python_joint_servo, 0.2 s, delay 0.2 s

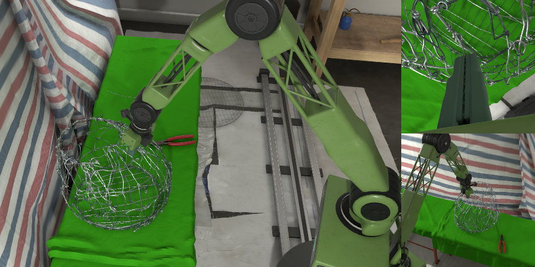R joints -4 37 114 3 14 16, 831 56 284, 25 3 -97, -24 -97 -9, 0. Torso joints 496. Camera 373 982 1408, 17 -69 -70, -95 -31 8
arm.servo_j([-0.069, 0.646, 1.996, 0.048, 0.250, 0.278])
arm.gripper.move(0.000)
torso.move(0.496)

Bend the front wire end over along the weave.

arm.servo_j([-0.070, 0.664, 2.003, 0.052, 0.228, 0.274])
